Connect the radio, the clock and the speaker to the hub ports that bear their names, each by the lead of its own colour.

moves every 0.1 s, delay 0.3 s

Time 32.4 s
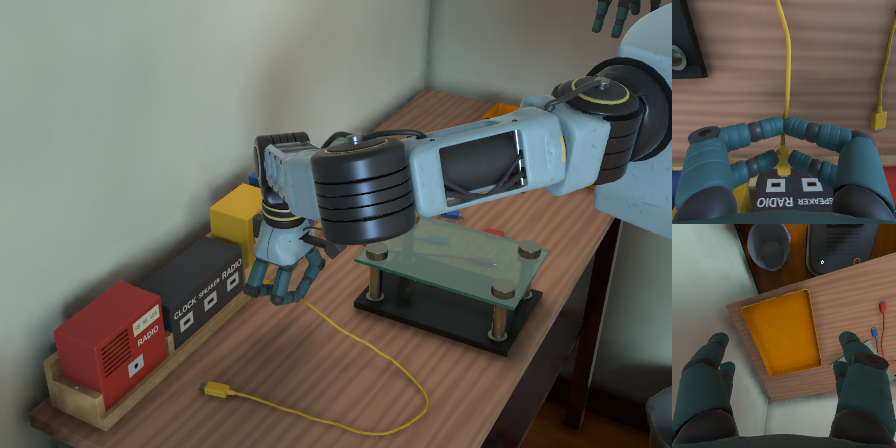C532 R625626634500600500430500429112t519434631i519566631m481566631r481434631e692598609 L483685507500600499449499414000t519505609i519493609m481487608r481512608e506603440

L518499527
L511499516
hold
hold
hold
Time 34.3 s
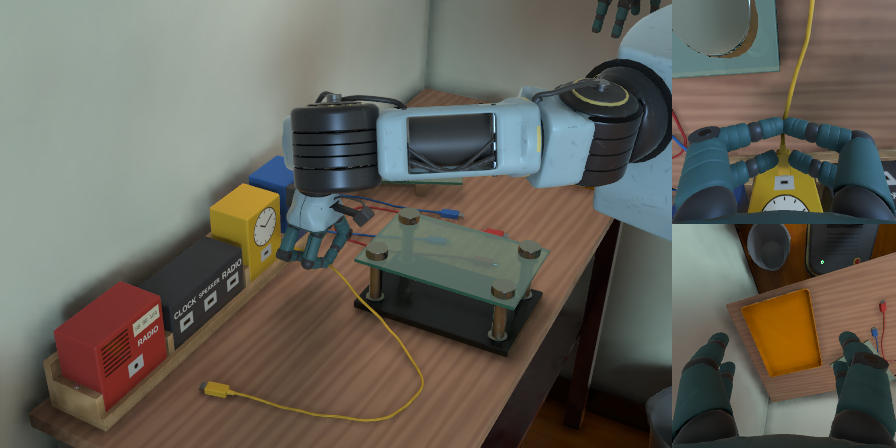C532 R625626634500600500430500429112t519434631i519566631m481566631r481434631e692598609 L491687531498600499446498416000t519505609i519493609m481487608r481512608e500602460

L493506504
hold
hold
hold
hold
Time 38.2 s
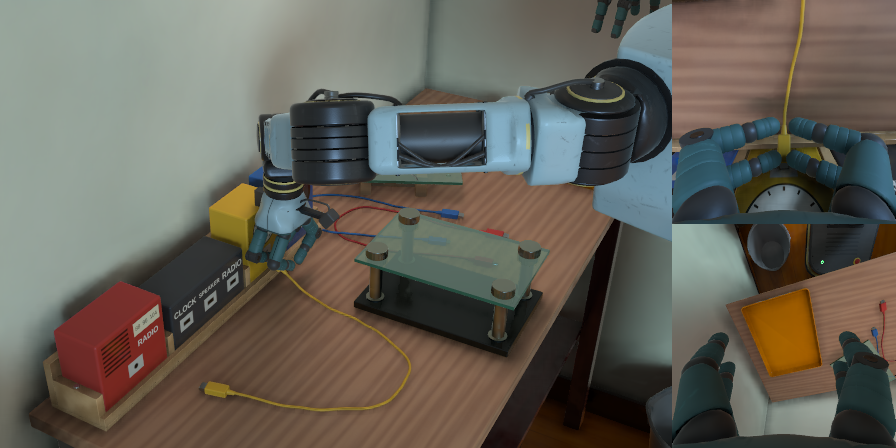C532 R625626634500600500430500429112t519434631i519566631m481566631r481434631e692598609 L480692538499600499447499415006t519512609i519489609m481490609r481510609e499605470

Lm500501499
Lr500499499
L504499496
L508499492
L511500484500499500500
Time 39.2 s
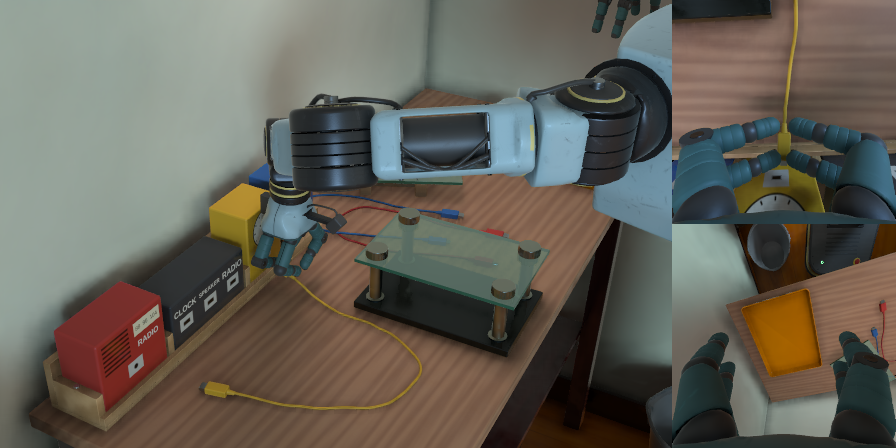C532 R625626634500600500430500429112t519434631i519566631m481566631r481434631e692599609 L483692533498600499448499415006t519512609i519489609m481490609r481510608e499605466

L497515479m500500501
L498517485500498500500r500501500e501503496
L499516490e500503501
L500513493500499500500m500499500e500501501
hold
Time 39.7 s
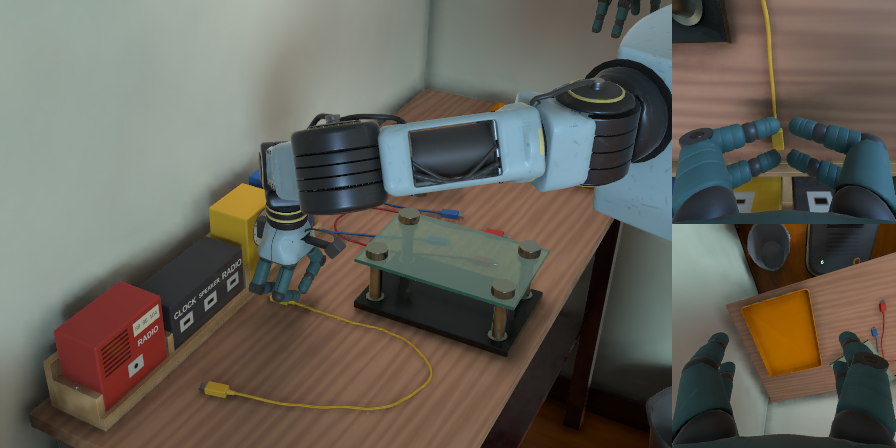C532 R625626634500600500430500429112t519434631i519566631m481566631r481434631e692599609 L482696522500600500450500414006t519512609i519489609m481489609r481511609e501605456

hold
hold
L501500499
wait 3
L500495499t500509500i500491500m500491500r500510500
L501490500
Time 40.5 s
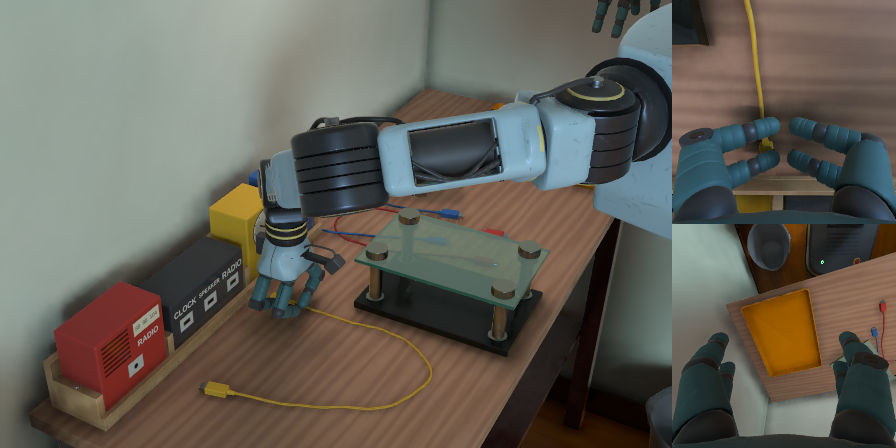C532 R625626634500600500430500429112t519434631i519566631m481566631r481434631e692598609 L482700520500600500451500413006t519512609i519489609m481488609r481511609e501606456

L505484502r500508500
L508481504
L510482504
L509486503
L506491502
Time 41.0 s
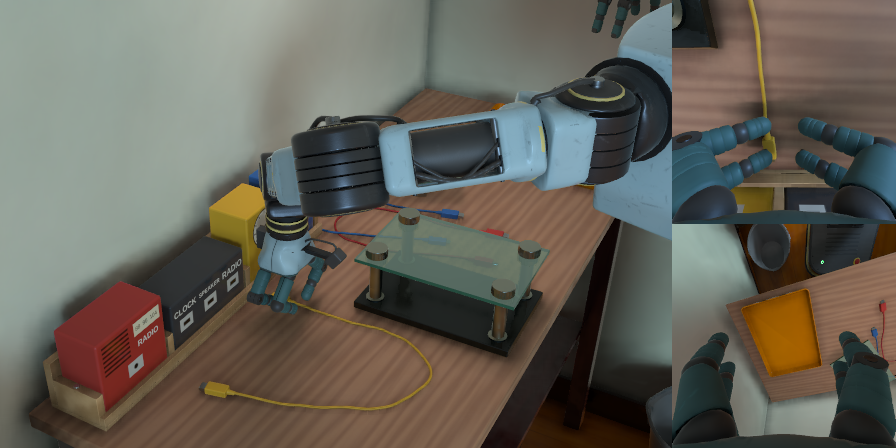C532 R625626634500600500430500429112t519434631i519566631m481566631r481434631e692598609 L483698520500600500451500413022t519520609i519481609m481481609r481519609e501605455

hold
hold
hold
L500502502499496499500
L499506506499493498500
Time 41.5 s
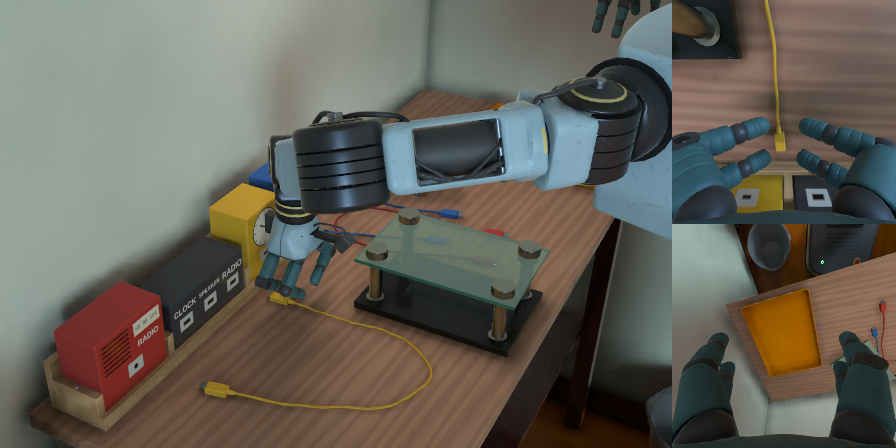C532 R625626634500600500430500429112t519434631i519566631m481566631r481434631e692598609 L486692522500600500450500413024t519521609i519480609m481480609r481520609e501604454

L499514507499492498500
L499520506499494499500
L500522503
L501519501500498500500
L501515499
L501511499
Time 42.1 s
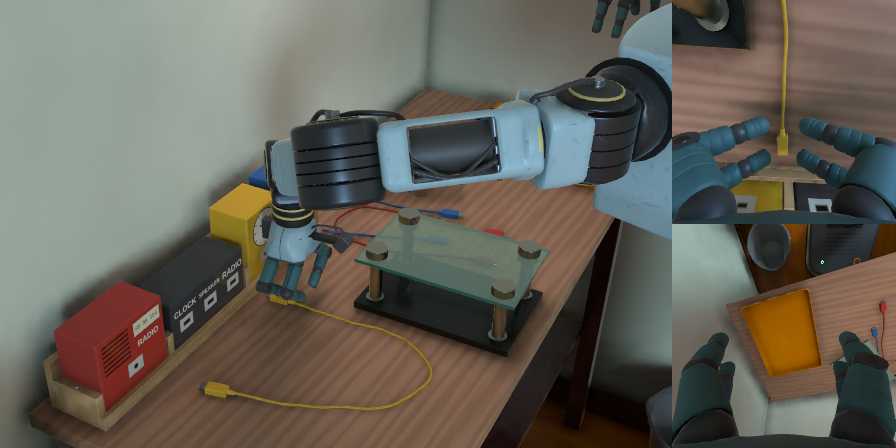C532 R625626634500600500430500429112t519434631i519566631m481566631r481434631e692598609 L485696524502600499457500410024t519521609i519480609m481480609r481520609e500605458

hold
hold
L500502499
Lt500495500i500505500m500504501r500496501
hold
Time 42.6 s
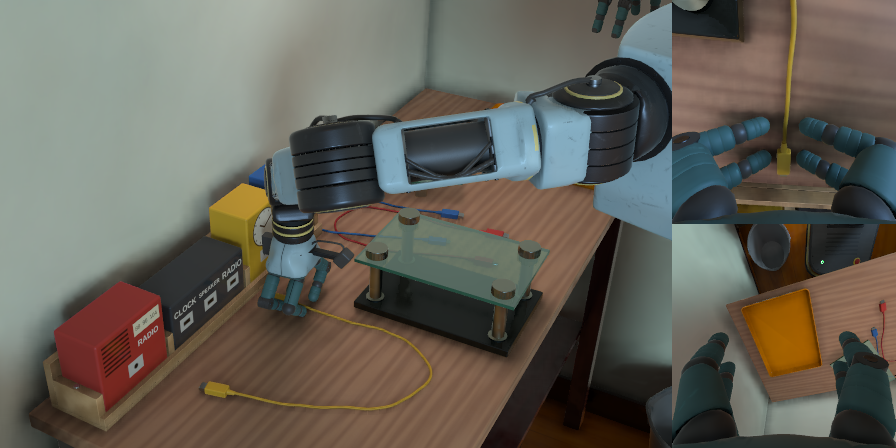C532 R625626634500600500430500429112t519434631i519566631m481566631r481434631e692598609 L485702524502600499459500409024t519521609i519480609m481480608r481520609e500608461

Lt500495500i500505500m500504501r500496501
Lt500495500i500505500m500504501r500496501
Lt500495500i500505500m500504501r500496501
Lt500495500i500505500m500504501r500496501
Lt500495500i500505500m500504501r500496501
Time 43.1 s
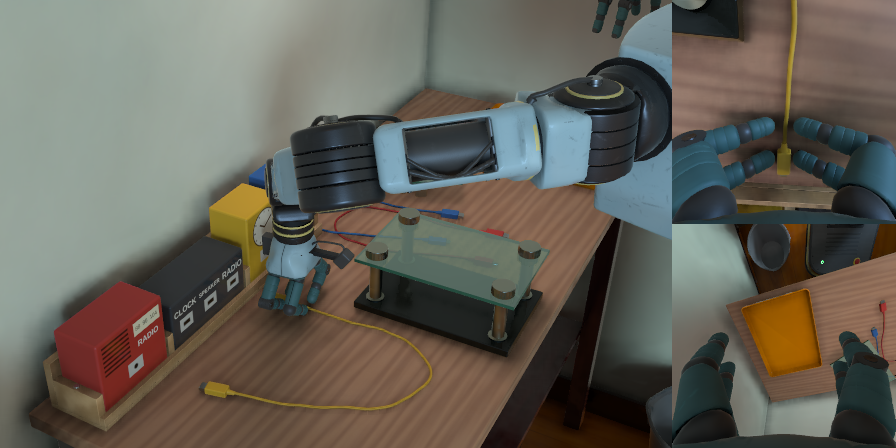C532 R626626634500600500430500429112t519434631i519566631m481566631r481434631e692598609 L485702524502600499459500409015t519516609i519484609m481483608r481517608e500608461

Lt500495500i500505500m500499500r500501500
Lt500495500i500505500m500499500r500501500
Lt500495500i500505500
L501500499t500495500i500505500m500499501
R500499499 L501497499t500495500i500505500
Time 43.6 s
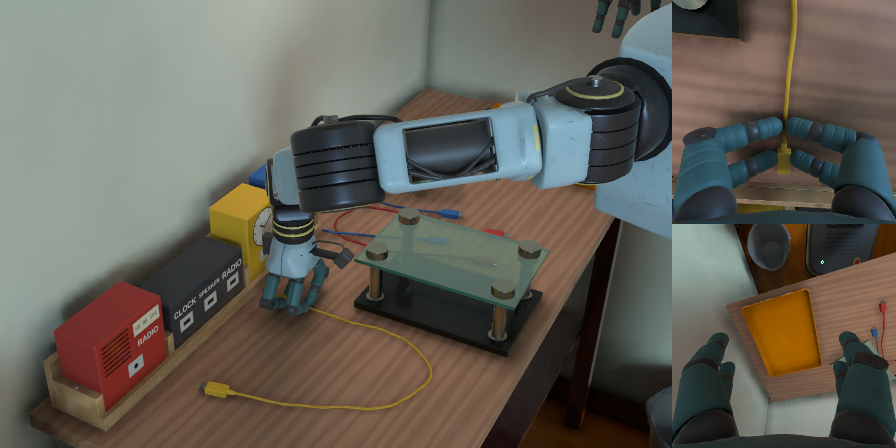C532 R626626634500600500430500429112t519434631i519566631m481566631r481434631e692598609 L485702524501600499459500409001t519509609i519491609m481487609r481513609e500608461

L501492499t500498498i500502498m500502499r500498499
L501482499t500495496i500507495m500507497r500493497
L500472499t500493493i500511491m500511494r500489494
L500476499t500492493i500512490m500511493r500489493
L500485500
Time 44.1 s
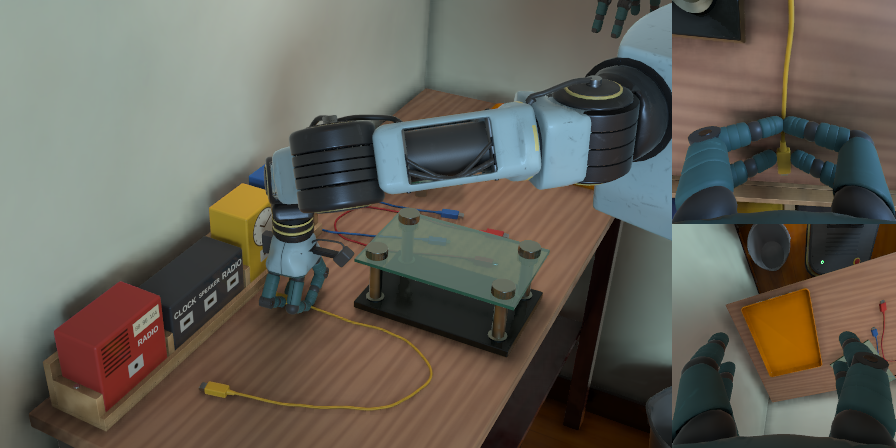C532 R625626634500600500430500429112t519434631i519566631m481566631r481434631e692598609 L485702524502600499459500409000t519506611i519492611m481485609r481514609e500608460

hold
hold
L501500499i500511491
Lm500508495
L501501499
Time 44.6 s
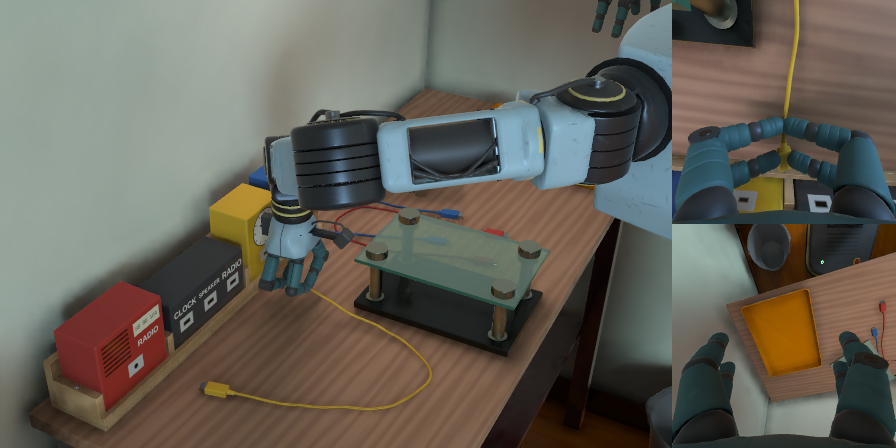C532 R625626634500600500430500429112t519434631i519566631m481566631r481434631e692598609 L485694524502600499459500409000t519505609i519493609m481489607r481511608e500605458

L500506499
L500513499
L500519499e499504508
L501520499r500492495e499504509
L501513499t500498496i500506494m500504497r500496497
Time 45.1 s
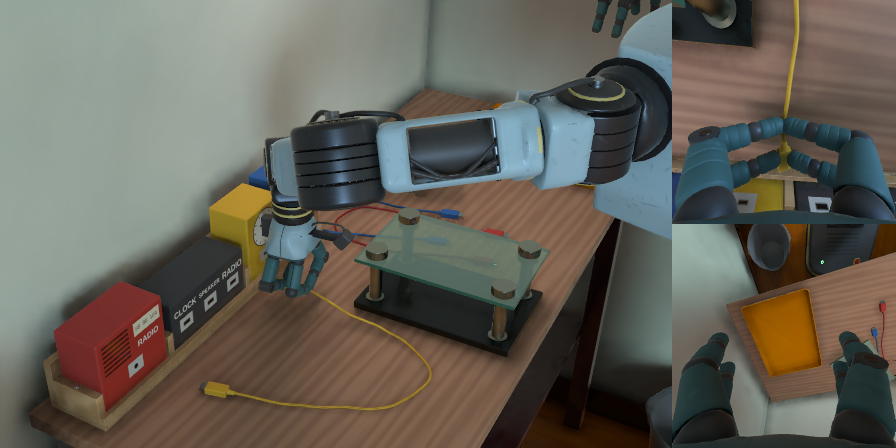C532 R625626634500600500430500429112t519434631i519566631m481566631r481434631e692598609 L485695524502600499459500409000t519505609i519493609m481489607r481511608e500605458

L501506499t500508499i500495498m500496500r500504500
Lt500513500i500487500m500491502r500509501
Lt500512500i500485500m500489502r500510501
Lt500510501i500489501m500492502
Lt500505500i500495500m500496501
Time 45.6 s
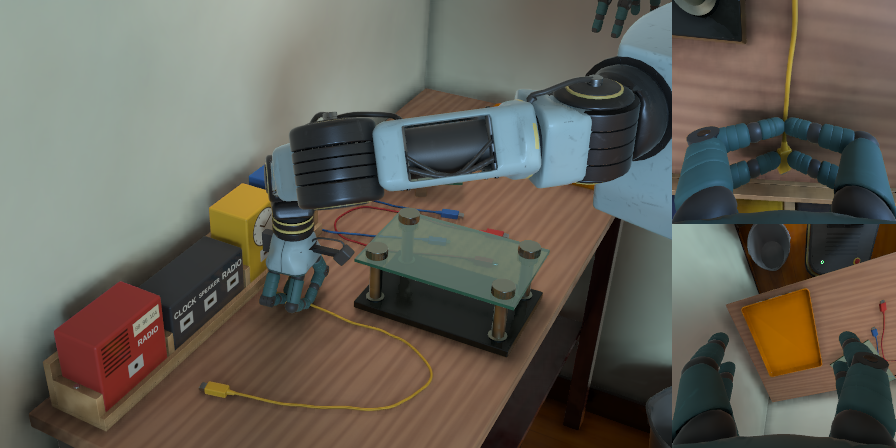C532 R625626634500600500430500429112t519434631i519566631m481566631r481434631e692598609 L485701524502600499459500409001t519509608i519492608m481488607r481512607e500607460

Lt500502500
L500498499
L500490499
L500481500
L501473500r500499500
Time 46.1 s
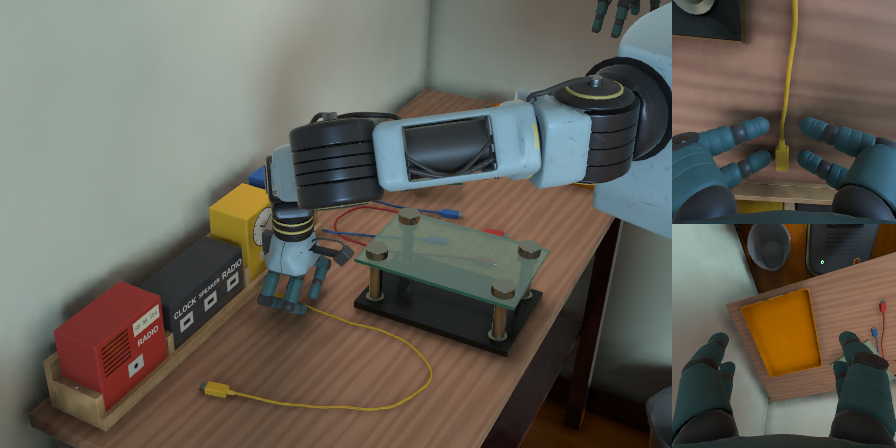C532 R625626634500600500430500429112t519434631i519566631m481566631r481434631e692598609 L485701524502600499459500409025t519521609i519479609m481479609r481521609e500607461

L501472499
L501480499
hold
hold
hold
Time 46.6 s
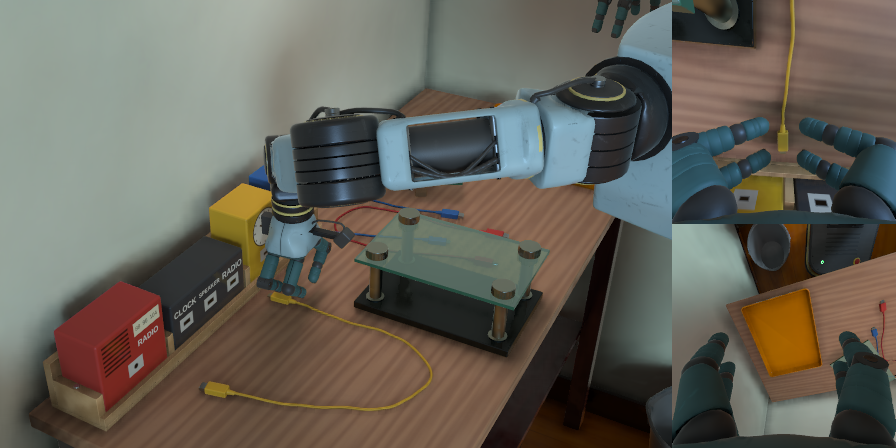C532 R625626634500600500430500429112t519434631i519566631m481566631r481434631e692598609 L485693524502600499459500409025t519521609i519479609m481479609r481520609e500604458

L500504500500502500500
L500509500501503500500
L501517500
L501522500
L501522499500501500500
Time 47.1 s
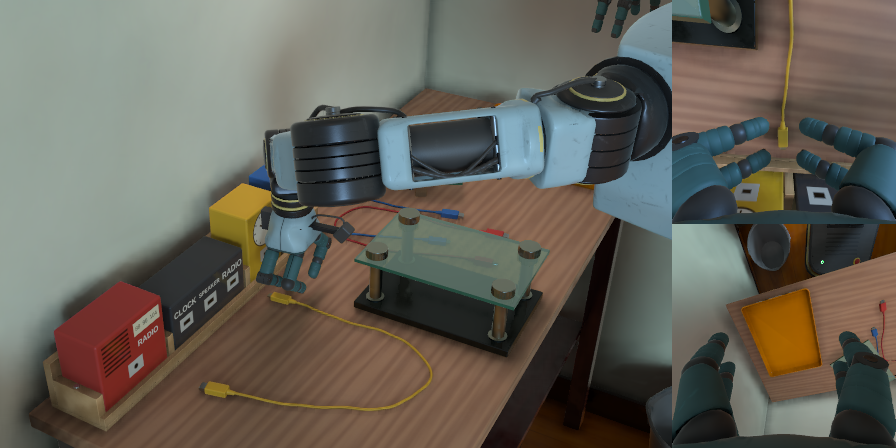C532 R625626634500600500430500429112t519434631i519566631m481566631r481434631e692598609 L485691524502600499459500409025t519521609i519479609m481479609r481520609e500604457

L500519499
L500514499
L500511499
hold
hold
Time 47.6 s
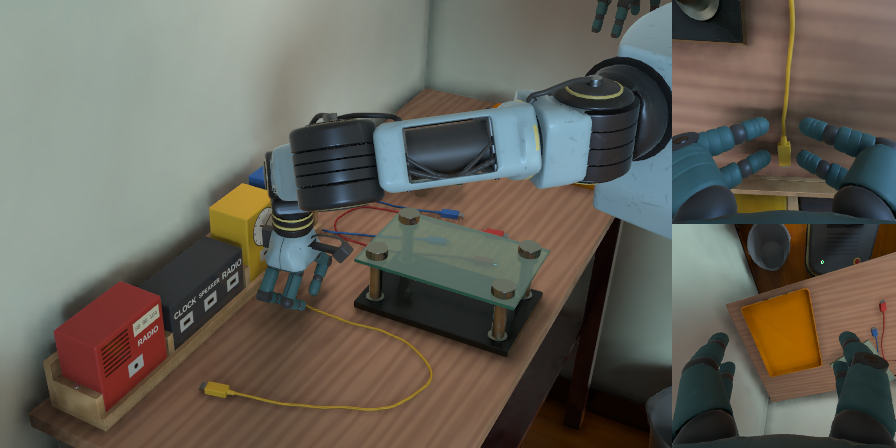C532 R625626634500600500430500429112t519434631i519566631m481566631r481434631e692598609 L485700525502600499456500410025t519521609i519479609m481479609r481520609e500607460

L501501499
Lt500495500i500505500m500505500r500496500
hold
Lt500495500i500505500r500496501
Lt500495500i500505500m500504501r500496501
Lt500495500i500505500m500504501r500496501
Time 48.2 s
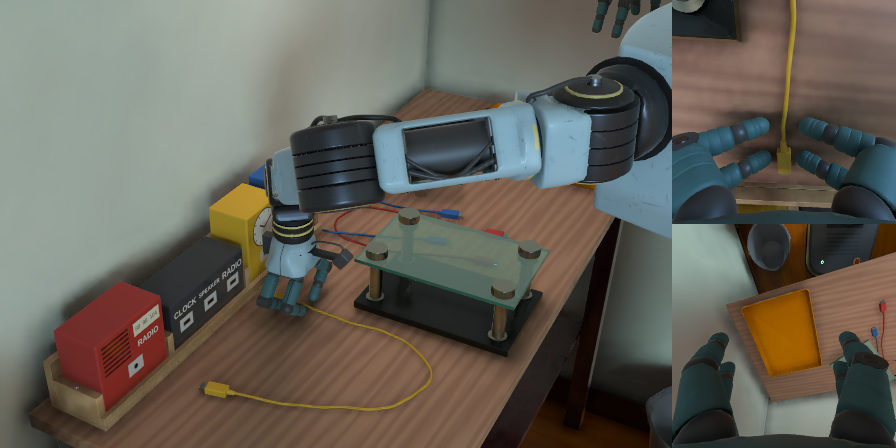C532 R625626634500600500430500429112t519434631i519566631m481566631r481434631e692598609 L485702525502600500456500410023t519520609i519480609m481480609r481520608e500608461

Lm500504501r500496501
Lt500500499i500501500m500501500r500499500
Lt500500499i500502498m500503498r500497498
Lt500498498i500504496m500505496r500495496
L500497499
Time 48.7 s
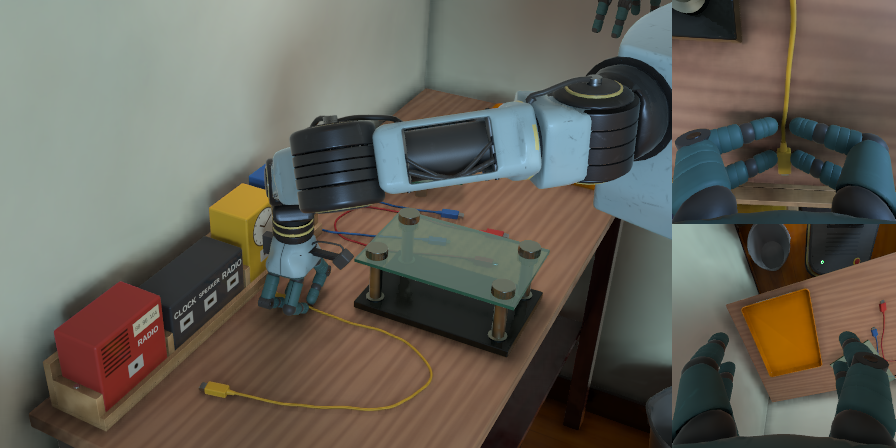C532 R625626634500600500430500429112t519434631i519566631m481566631r481434631e692598609 L485702525502600499456500410008t519512609i519487609m481486609r481514609e500608461

L500491499t500497499i500504498m500506497r500494497
L501479500t500498499
L501471500
L501476499
Lt500503503i500496504m500502501r500498501
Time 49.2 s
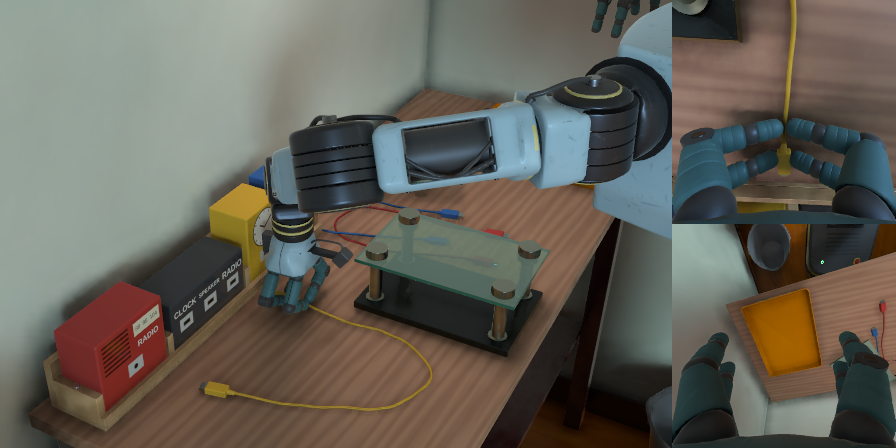C532 R625626634500600500430500429112t519434631i519566631m481566631r481434631e692598609 L485701525502600499456500410001t519509607i519492605m481487608r481513608e500608460

L500496499
Lr500497501
Lm500503500r500496500
Lm500504499
Lr500496498
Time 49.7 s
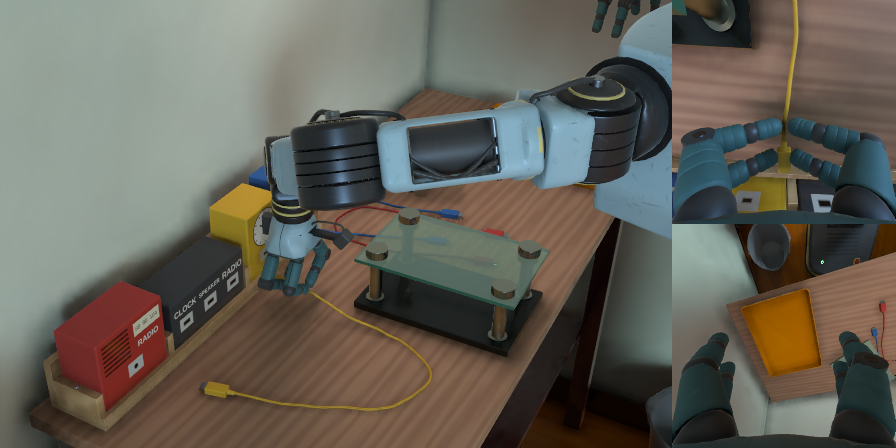C532 R625626634500600500430500429112t519434631i519566631m481566631r481434631e692598609 L485694525502600499456500410005t519511609i519490608m481487610r481514610e500605458

L502499499m500505498r500495498
L506495498m500505497r500495497
L511489496
L520479495500502500500m500505496r500495496e501490490
L526472497500504501500r500494496
L521478510499507501500m500506495r500494495
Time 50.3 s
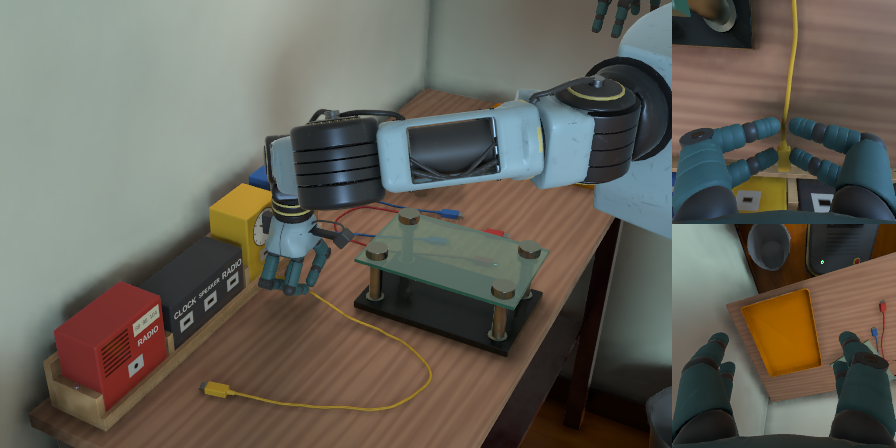C532 R625626634500600500430500429112t519434631i519566631m481566631r481434631e692598609 L486693525502600499456500410006t519512609i519489609m481487611r481513611e500605457

L508490523499508501500
L492505529r500494495
L482513525
L480515517m500507495r500493495
L483513510r500493495
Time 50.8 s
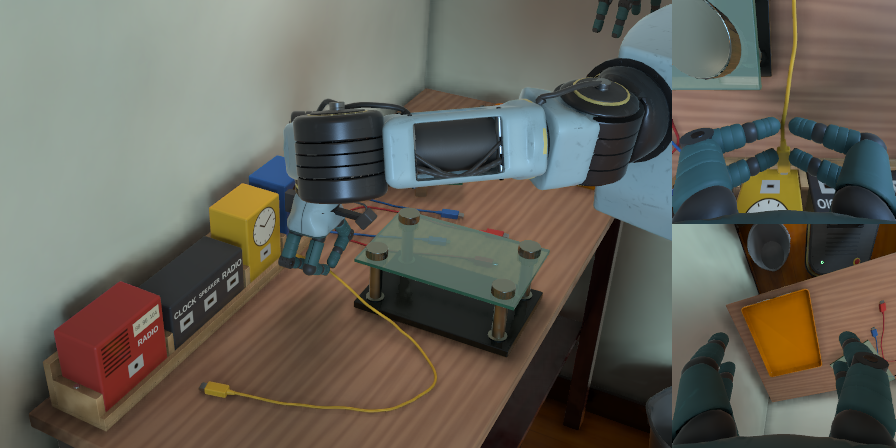C532 R626626634500600500430500429112t519434631i519566631m481566631r481434631e692598609 L493685525501600499451499413006t519512609i519489609m481487610r481513611e500601457

L490508505
hold
Lr500492494
Lm500508495
Lm500508494
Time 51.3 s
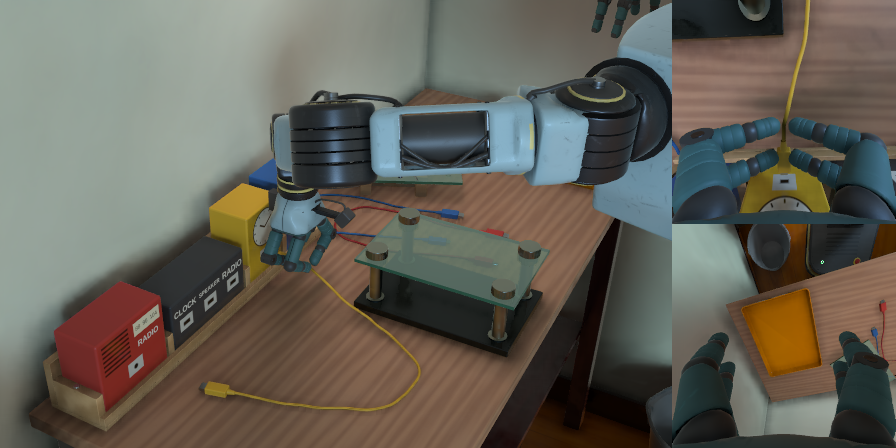C532 R625626634500600500430500429112t519434631i519566631m481566631r481434631e692598609 L486690534501600498448499414006t519512609i519489609m481487610r481513610e499604467

Lr500492494
L500499499
L498500500m500509494
L495500501r500491494
L494501502
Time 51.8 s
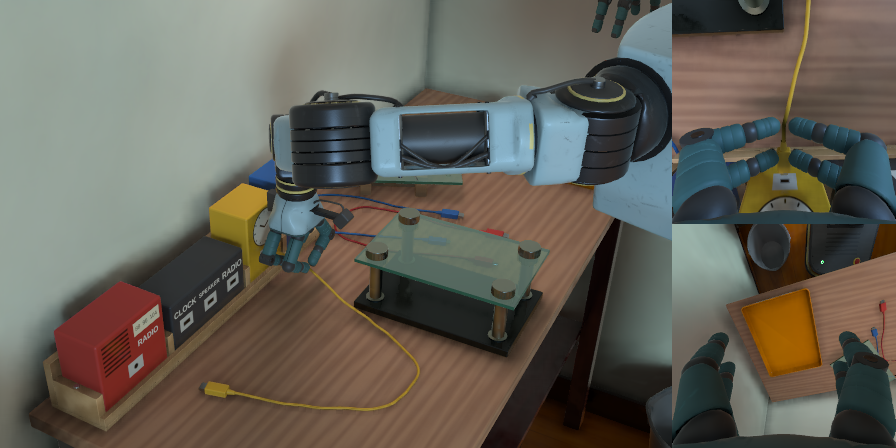C532 R625626634500600500430500429112t519434631i519566631m481566631r481434631e692598609 L486691535501600498448499414006t519512609i519489609m481488610r481512610e499604467

L494500503
L495500503
L495499503m500510494
Lr500490494
Lr500490493
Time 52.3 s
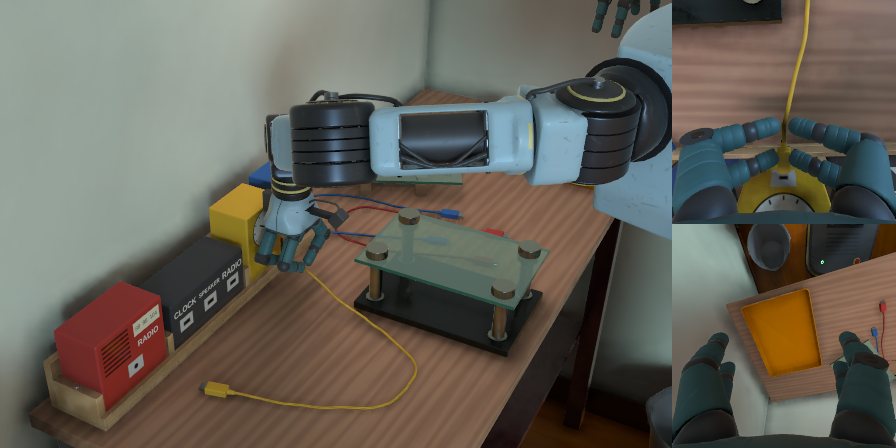C532 R625626634500600500430500429112t519434631i519566631m481566631r481434631e692598609 L484691535501600498448499414006t519512609i519489609m481488609r481512609e499605468

Lm500510493
hold
hold
L498500500m500511493r500489493
L496500501
L495500502
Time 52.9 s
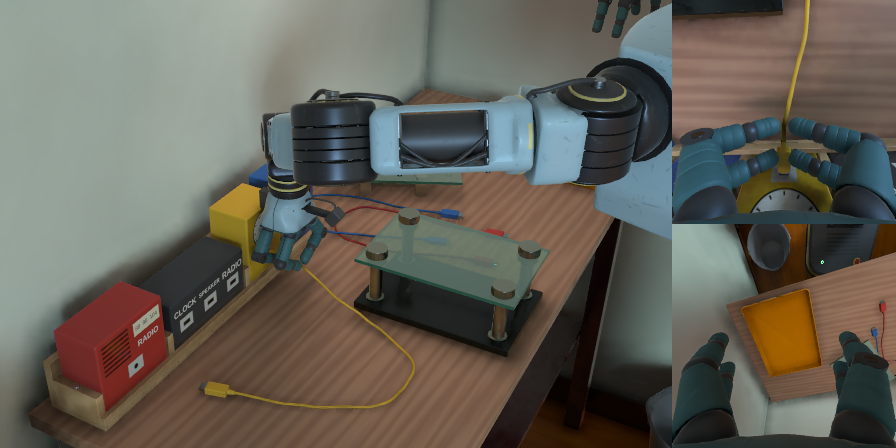C532 R625626634500600500430500429112t519434631i519566631m481566631r481434631e692598609 L483691536501600498448499414006t519512609i519489609m481488609r481512609e499605469

L494500503
Lr500489492
hold
Lr500488492
L496500501m500512492
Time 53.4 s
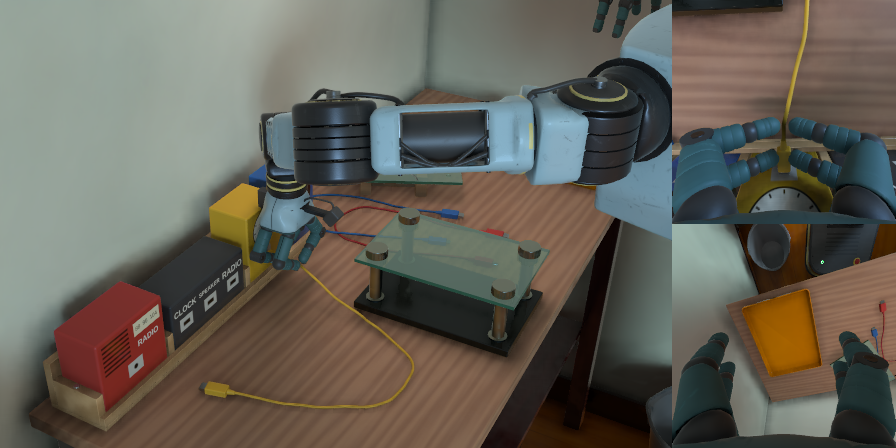C532 R626626634500600500430500429112t519434631i519566631m481566631r481434631e692598609 L482691537501600498448499414006t519512609i519489609m481488609r481512609e499605470

hold
hold
L497499501
L496499501
L496500502r500487492
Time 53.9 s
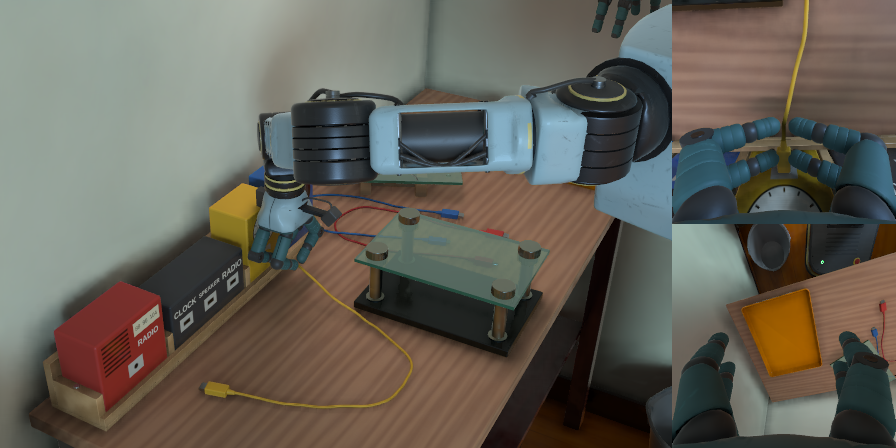C532 R626626634500600500430500429112t519434631i519566631m481566631r481434631e692598610 L481691537500600498448499414006t519512609i519489609m481488609r481512609e499605470

Lm500513492
L496500501
Lr500487491
Lm500513491
hold
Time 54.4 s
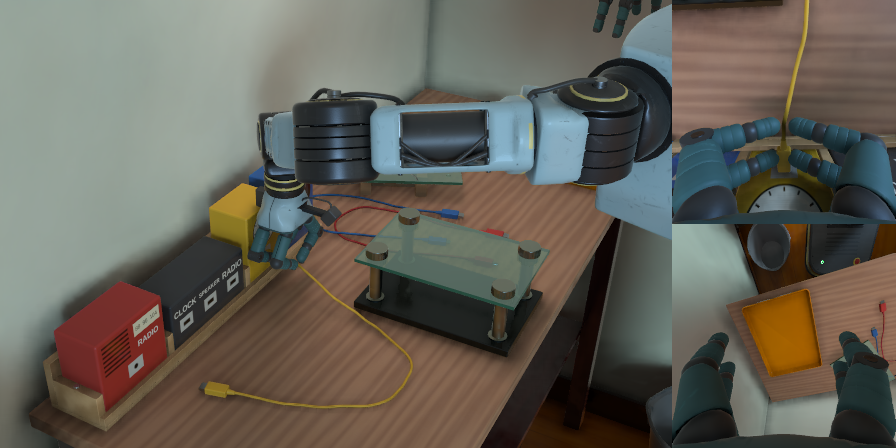C532 R626626634500600500430500429112t519434631i519566631m481566631r481434631e692598610 L481691537500600498448499414006t519512609i519489609m481488610r481512610e499605470

L497500501
L498500500t500506500i500494500m500508492r500493492
Lt500508500i500492500m500505492r500496492
Lm500503493r500497493
L498499500t500503500m500502494r500497494
Lm500502495r500498496
Lm500501497r500499498
L501497499m500499499r500501499
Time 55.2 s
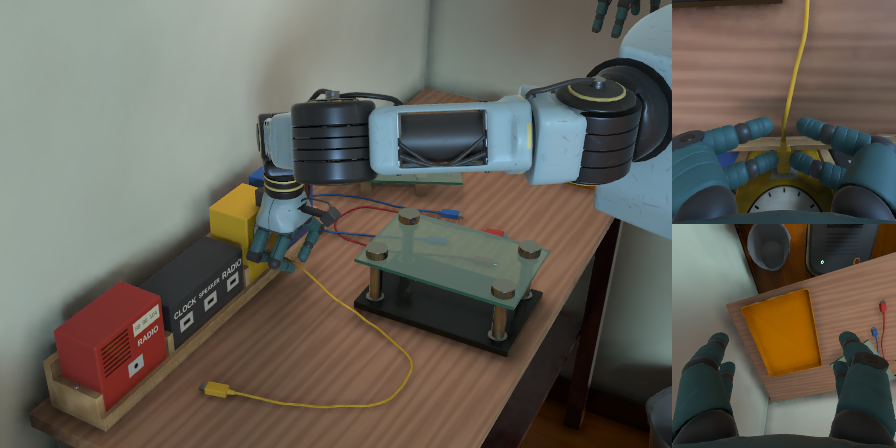C532 R625626634500600500430500429112t519434631i519566631m481566631r481434631e692598610 L481692537500600498448499414020t519519609i519482609m481487607r481513606e499605470

L504492497m500498501r500503501
L507484492m500496503r500505503
L515480479501499500500m500495505r500506505
L519480463501497500500t500503500i500497500m500492504r500508504
L513486448500495499500
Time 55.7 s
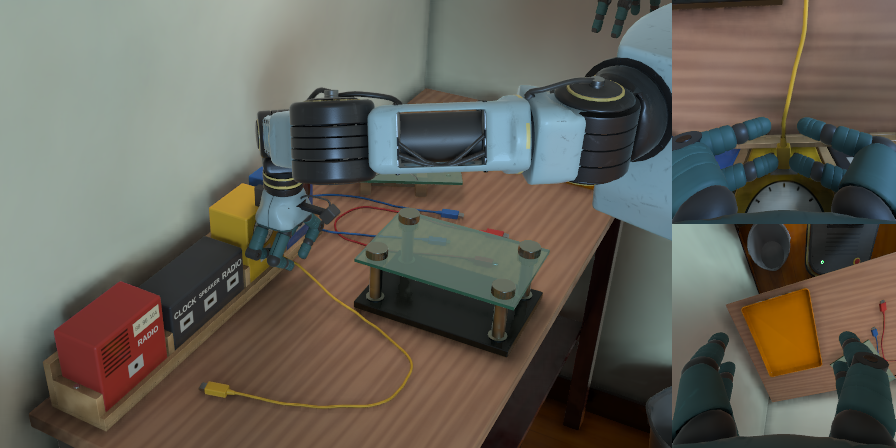C532 R625626634500600500430500429112t519434631i519566631m481566631r481434631e692598609 L481690537500600498448499414022t519519609i519481609m481487604r481513604e499605470

L500491438500492499500
L487497435500491499500m500498501
L479499434500490499500
L475500435500490499500
L474500436499490499500
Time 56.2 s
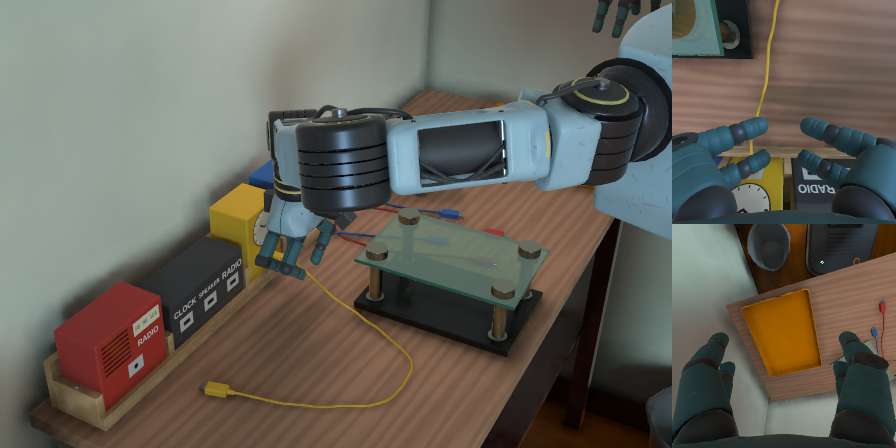C532 R626626634500600500430500429112t519434631i519566631m481566631r481434631e692598609 L485683519500600500454500411027t519522609i519478609m481479608r481521609e501602452

L474500437499490499500
L474502437499490500500
L475507439500491500500
L477514445500493500500
L484519461
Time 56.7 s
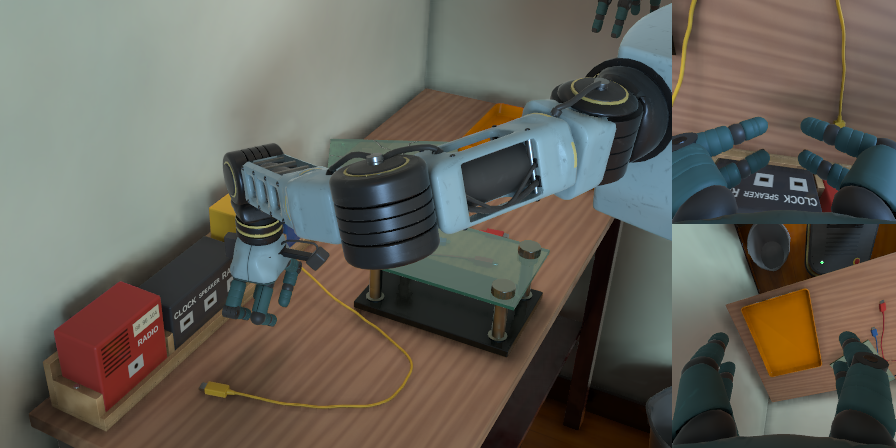C532 R625626634500600500430500429112t519434631i519566631m481566631r481434631e692598609 L476683495502600500466501406027t519522609i519478609m481478609r481522609e511604432

L491522478
L497516492
hold
hold
hold
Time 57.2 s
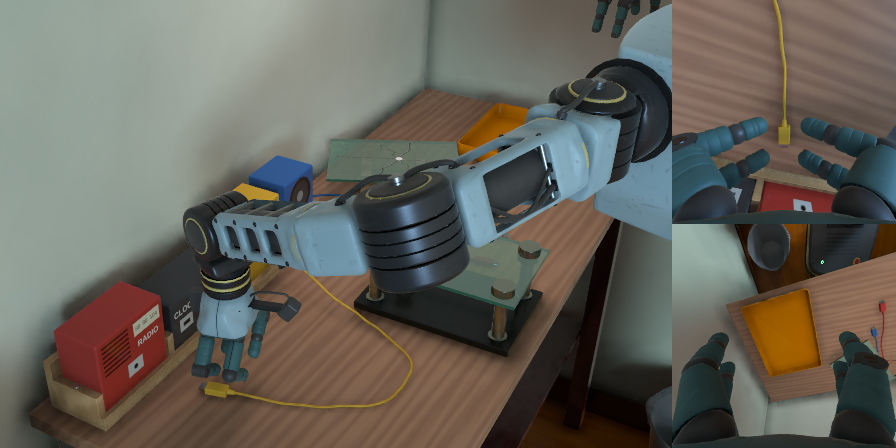C532 R625626634500600500430500429112t519434631i519566631m481566631r481434631e692598609 L467689475503600501475501403027t519522609i519478609m481478609r481522609e517605425

hold
hold
L501499500
hold
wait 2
L501504500
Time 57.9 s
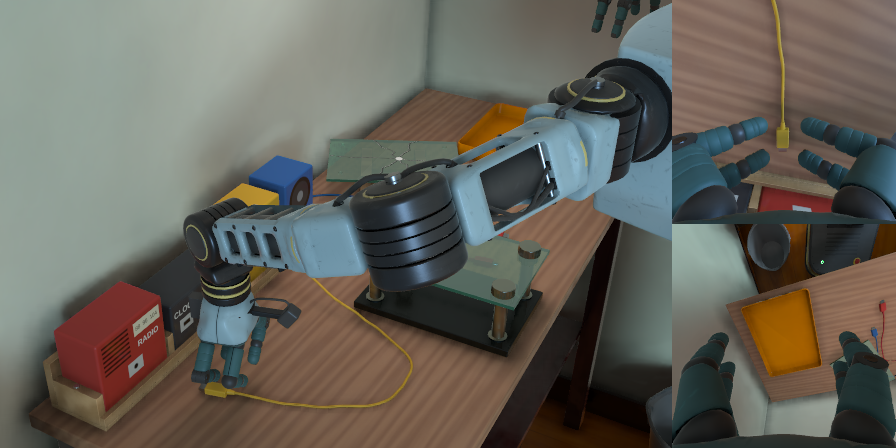C532 R625626634500600500430500429112t519434631i519566631m481566631r481434631e692598609 L467691474502600500475501403027t519522609i519478609m481478609r481522609e516605425

L501509501
L500516501499500500500
L500521501499500501500
L500522501
L500519500
L501514500
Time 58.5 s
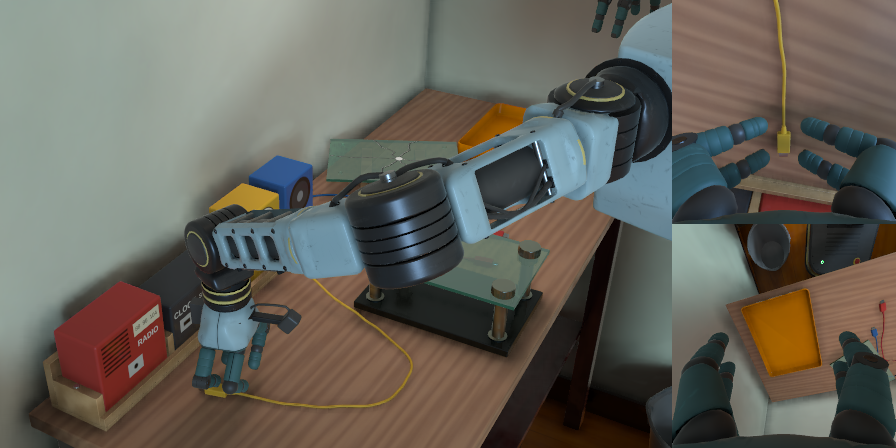C532 R625626634500600500430500429112t519434631i519566631m481566631r481434631e692598609 L467695475502600500475500403027t519522609i519478609m481478609r481522609e515605426

L501510499
hold
hold
hold
Lt500495500i500505500m500505501r500494501
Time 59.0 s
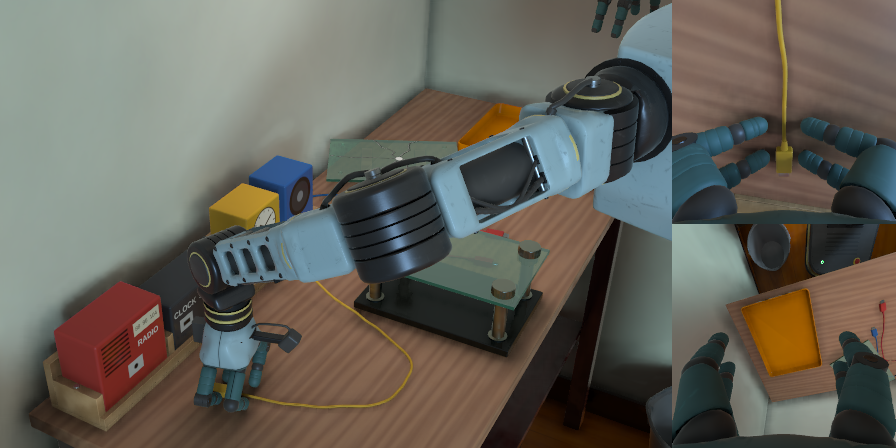C532 R625626634500600500430500429112t519434631i519566631m481566631r481434631e692598609 L467702475502600499475500403027t519522609i519478609m481478609r481522609e513606430

Lr500490501
Lt500495500i500505500m500505500r500495500
Lt500495500i500505500m500505500r500495500
Lt500495500i500505500m500505500r500497500
Lt500500499i500501499m500501499r500499499
Lt500500498i500502498m500502498r500497498
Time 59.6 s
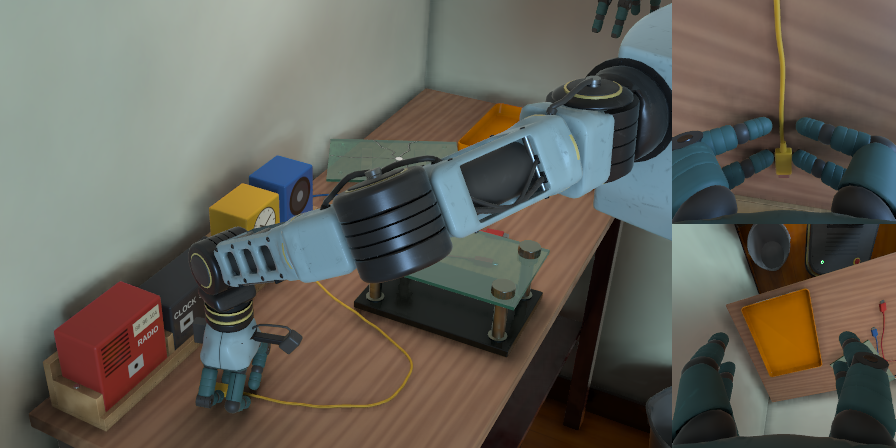C532 R625626634500600500430500429112t519434631i519566631m481566631r481434631e692598609 L467702475501600499475500403018t519517609i519482609m481483609r481515609e513606430

Lt500499497i500503496m500505496r500494496
Lt500497498i500504497
L500500500t500498499r500494497
hold
hold
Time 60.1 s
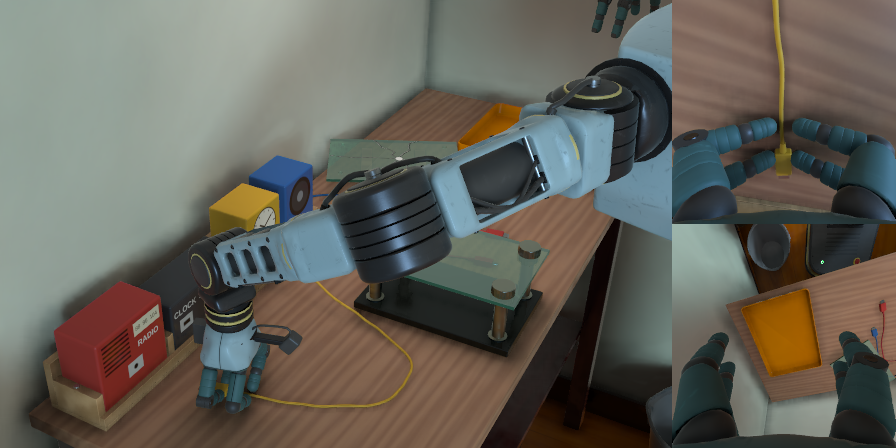C532 R625626634500600500430500429112t519434631i519566631m481566631r481434631e692598609 L467702475501600499475500403011t519514607i519486607m481485608r481514608e513606430

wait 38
L501499499
L501496499
L501491499
L501480500
L501472500
L501475500
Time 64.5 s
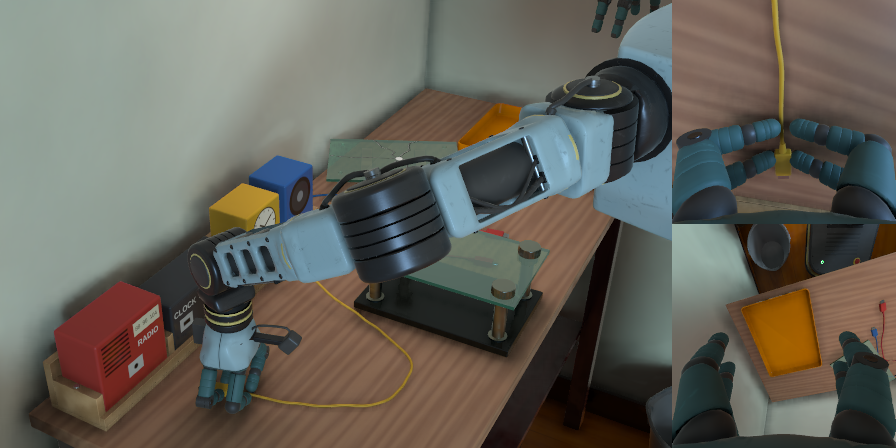C532 R625626634500600500430500429112t519434631i519566631m481566631r481434631e692598609 L467702475501600499475500403006t519512606i519489606m481485608r481513608e513606430

hold
hold
hold
hold
hold
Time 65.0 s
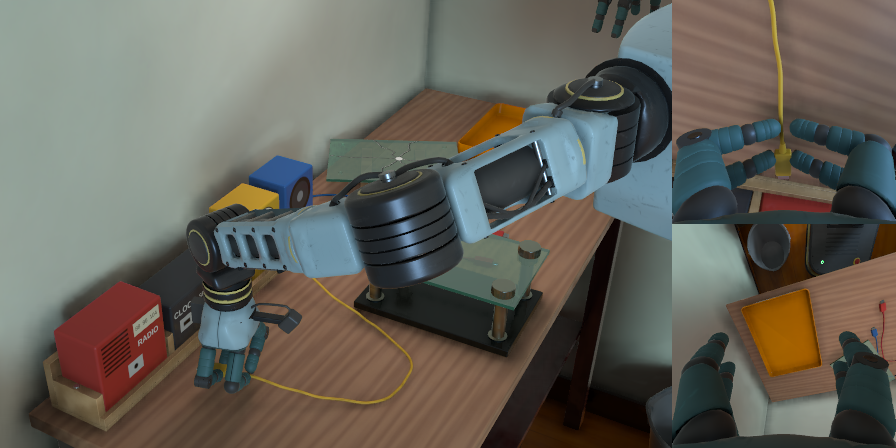C532 R625626634500600500430500429112t519434631i519566631m481566631r481434631e692598609 L467694475501600499475500403006t519512606i519489606m481485608r481513608e515605426

L502493501
L503485504500501500500
L505475510500506500500
L507470517500513500500
L505480526500520500500
